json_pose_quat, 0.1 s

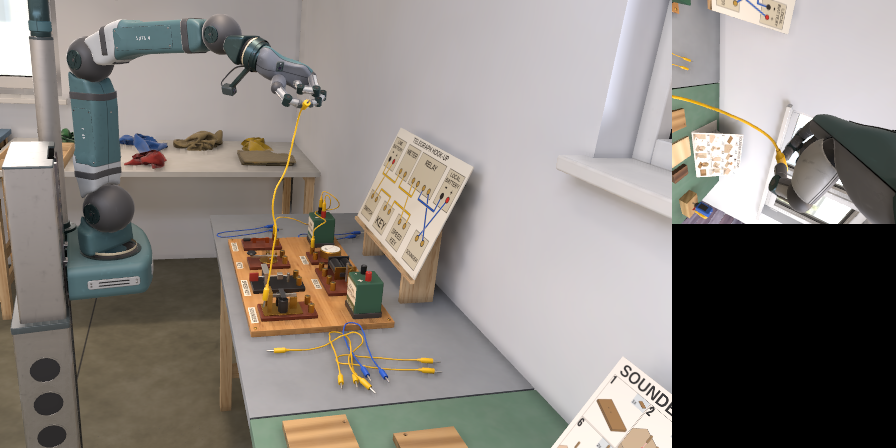R 391 -411 592, 2 -88 -48, 100 1 3, 1, tips 18 35 107, 18 58 108, 7 45 63. Base. Camera 0 -1443 755, 39 86 -33, 92 -39 7
{"arm": {"position": [0.391, -0.411, 0.592], "rotation": [0.372, 0.610, 0.606, -0.350], "gripper": 0.001, "thumb": [0.018, 0.035, 0.107], "index": [0.018, 0.058, 0.108], "middle": [0.007, 0.045, 0.063]}, "base": [0.000, 0.000, 0.000]}

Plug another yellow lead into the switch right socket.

{"arm": {"rotation": [0.373, 0.610, 0.606, -0.349], "gripper": 0.000, "thumb": [0.021, 0.054, 0.094], "index": [0.023, 0.040, 0.096], "middle": [0.007, 0.044, 0.063]}}
